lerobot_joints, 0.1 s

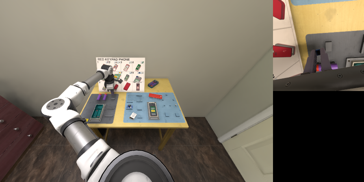R joints -59 93 94 79 86 86 61, 807 202 44, 1 1 -100, -99 -15 -1, 11. Torso joints 590. Base. Head 0 43. Camera 253 0 587, 73 0 -68, 0 -100 0
{"j1.pos": -59.0, "j2.pos": 93.4, "j3.pos": 94.5, "j4.pos": 79.2, "j5.pos": 86.3, "j6.pos": 86.0, "j7.pos": 61.2, "grip.pos": 10, "t1.pos": 589.7, "forward.pos": 0.0, "left.pos": 0.0, "turn_left.pos": 0.0, "pan.pos": 0.0, "tilt.pos": 43.0}

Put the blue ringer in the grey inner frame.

{"j1.pos": -59.0, "j2.pos": 94.9, "j3.pos": 93.5, "j4.pos": 85.9, "j5.pos": 85.1, "j6.pos": 87.1, "j7.pos": 56.1, "grip.pos": 9, "t1.pos": 589.7, "forward.pos": 0.1, "left.pos": 0.0, "turn_left.pos": 0.0, "pan.pos": 0.0, "tilt.pos": 43.0}
